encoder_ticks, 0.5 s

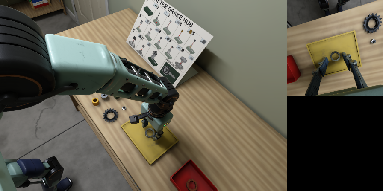R joints 21 46 7 92 -7 43 -9, 554 -144 900, 0 1 -100, 3 100 1, 57. Torso joints 412. Base. Camera 317 -296 1573, 40 37 -84, 77 -64 8
2284,2570,2130,3092,1969,2536,1945,57,412,0,0,2048

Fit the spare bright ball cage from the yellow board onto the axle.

2281,2591,2127,3089,1968,2517,1947,57,412,0,0,2048
